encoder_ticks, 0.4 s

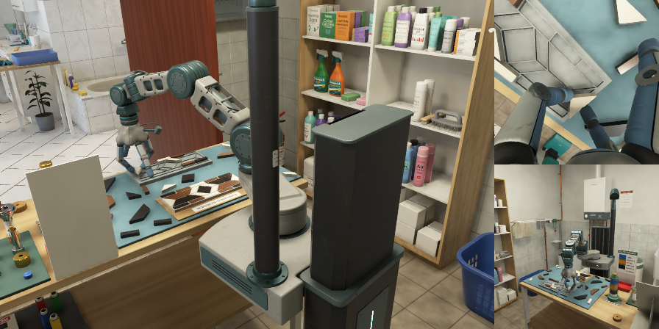R joints 25 -40 50 62 -1 70 -68, 687 60 906, -3 0 -100, 11 99 -1, 22, tips 0 -20 158, 115 0 145, 0 21 158, -119 0 143. Torso joints 586. Base. Camera -563 653 1510, 68 -60 -42, -67 -74 -3
2332,1594,2612,2755,2036,2846,1277,22,0,-20,158,115,0,145,0,21,158,-119,0,143,586,0,0,2048

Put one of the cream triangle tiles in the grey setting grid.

2336,1594,2617,2763,2021,2830,1292,7,0,-17,157,116,0,144,0,16,156,-118,0,143,586,0,0,2048
